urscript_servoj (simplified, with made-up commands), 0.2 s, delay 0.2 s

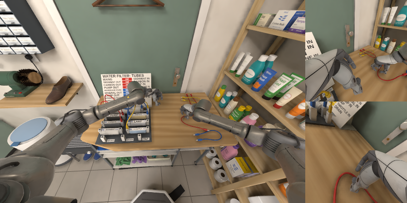R joints 42 49 -63 94 43 -43 32, 687 -223 866, -1 0 -100, 88 48 -1, 10, tips 17 32 122, 18 70 124, 7 47 80, -11 44 71. L joints 49 34 -53 100 53 -49 59, 679 -24 1023, -17 -56 -81, -95 32 -2, 20, tips 16 -25 122, 17 -76 124, 7 -47 80, -11 -43 71. Torso joints 831. Base. Head 3 43. Camera 140 4 1535, 72 4 -69, 6 -100 0
right: servoj([0.7396, 0.8607, -1.1056, 1.6336, 0.7488, -0.7485, 0.5567])
right: rq_move(229)
right: set_thumb([0.017, 0.032, 0.122])
right: set_index([0.018, 0.070, 0.124])
right: set_middle([0.007, 0.047, 0.080])
right: set_ring([-0.011, 0.044, 0.071])
left: servoj([0.8613, 0.6002, -0.9164, 1.7428, 0.9199, -0.8528, 1.0332])
left: rq_move(206)
left: set_thumb([0.016, -0.025, 0.122])
left: set_index([0.017, -0.076, 0.124])
left: set_middle([0.007, -0.047, 0.080])
left: set_ring([-0.011, -0.043, 0.071])
set_torso([0.831])
set_base([0.000, 0.000, 0.0000])
set_head([0.0609, 0.7540])

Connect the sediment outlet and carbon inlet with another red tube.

right: servoj([0.7281, 0.8393, -1.1088, 1.6007, 0.7317, -0.7284, 0.5512])
right: set_index([0.018, 0.070, 0.123])
right: set_middle([0.007, 0.047, 0.079])
left: rq_move(205)
left: set_ring([-0.011, -0.043, 0.072])
set_base([0.000, 0.000, -0.0001])
